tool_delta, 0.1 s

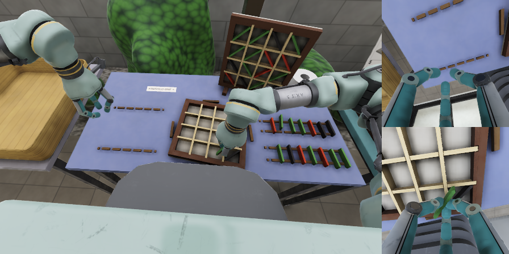R 124 536 255, -1 100 2, 64 2 -77, 2, tips 0 -11 147, 5 6 145, -5 6 145. L -299 423 340, 0 100 0, 99 0 14, 21, tips 0 18 147, 17 -9 147, -16 -9 147. Base. Camera 599, 0 84 54, 100 0 0

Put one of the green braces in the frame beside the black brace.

R479483504501499513528t500528482i472480473m527481475 L500500500500500500499i500500500m500500500
